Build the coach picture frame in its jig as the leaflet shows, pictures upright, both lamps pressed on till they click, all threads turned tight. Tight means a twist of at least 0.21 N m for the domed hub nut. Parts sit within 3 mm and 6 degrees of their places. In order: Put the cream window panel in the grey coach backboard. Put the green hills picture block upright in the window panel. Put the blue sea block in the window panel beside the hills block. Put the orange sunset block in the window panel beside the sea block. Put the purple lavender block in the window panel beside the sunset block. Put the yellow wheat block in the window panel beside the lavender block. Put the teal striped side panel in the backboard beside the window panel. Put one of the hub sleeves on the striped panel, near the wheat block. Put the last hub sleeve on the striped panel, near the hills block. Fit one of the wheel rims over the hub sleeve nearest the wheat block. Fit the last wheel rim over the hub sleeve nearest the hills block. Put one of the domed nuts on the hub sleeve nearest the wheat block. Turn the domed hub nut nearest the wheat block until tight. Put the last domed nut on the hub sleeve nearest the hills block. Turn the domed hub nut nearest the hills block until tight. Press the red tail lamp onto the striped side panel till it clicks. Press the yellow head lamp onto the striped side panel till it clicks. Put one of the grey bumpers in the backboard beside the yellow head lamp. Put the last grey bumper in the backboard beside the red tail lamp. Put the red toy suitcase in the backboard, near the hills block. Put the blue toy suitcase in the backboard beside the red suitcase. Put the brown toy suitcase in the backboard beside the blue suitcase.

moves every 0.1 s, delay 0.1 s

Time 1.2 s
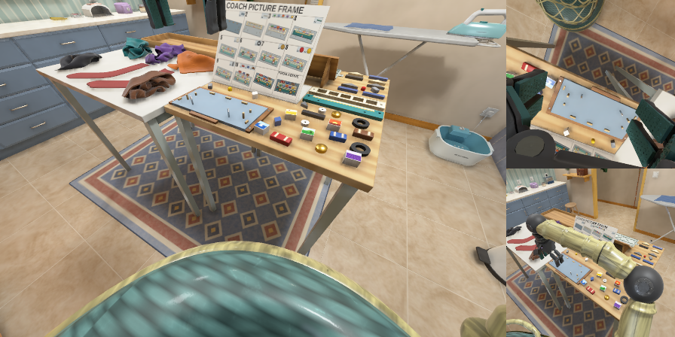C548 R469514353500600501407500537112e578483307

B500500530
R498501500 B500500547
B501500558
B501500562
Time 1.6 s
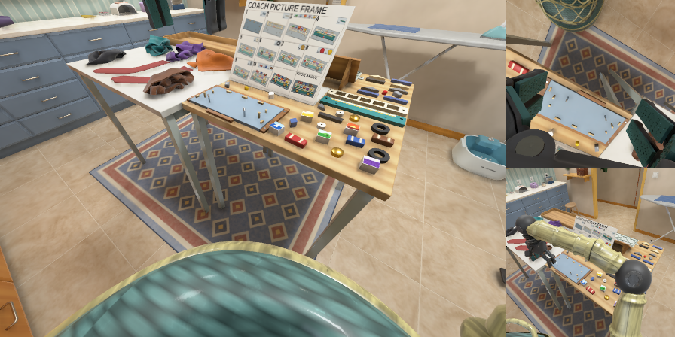C548 R469515353500600501407500537112e579483305

B501500558
B500500548
B500500533
B500500515
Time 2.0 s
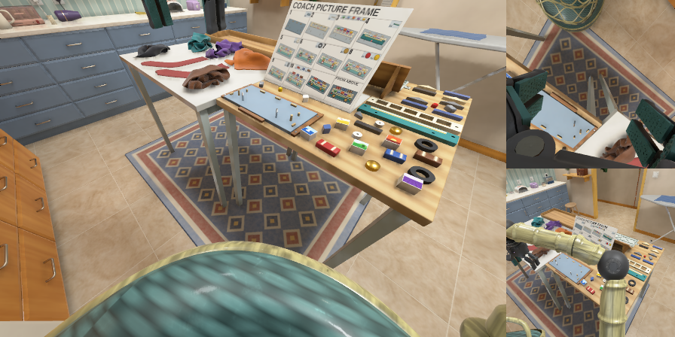C548 R469515353500600501407500537112e578483306

R502501501
hold
R501502501
hold
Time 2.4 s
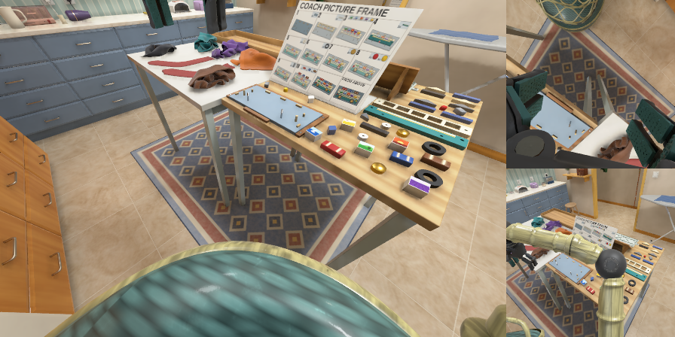C548 R469515353500600501407500537112e577483307

hold
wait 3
R500502503501500500500
R500502505502501500500
R500502507504501501500
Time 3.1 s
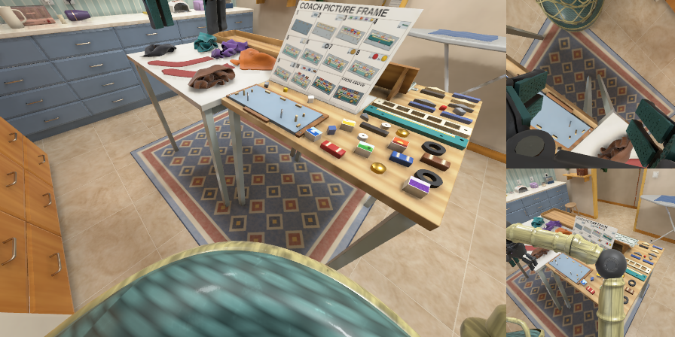C548 R469515353500600502407499537112e577483307

R500503510506501501500
R500503513507501501500e499489488
R499502517509502502500e499487486
R500501519511502502500e501487485
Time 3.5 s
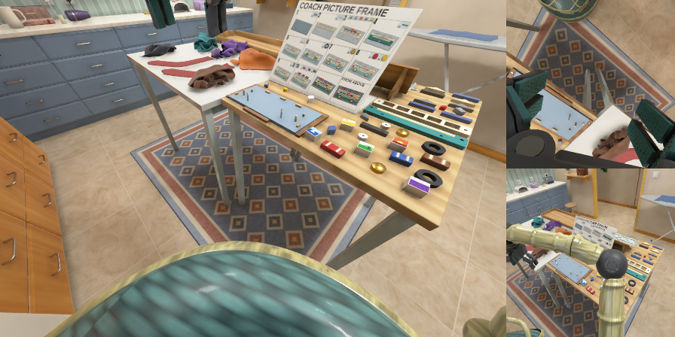C548 R469515359498599512408493539112e578481304

R501500522513501502500e501487485
R501499524514501502500e501486483
R501498526516501502500e501485482
R502495527518500502500e502484480
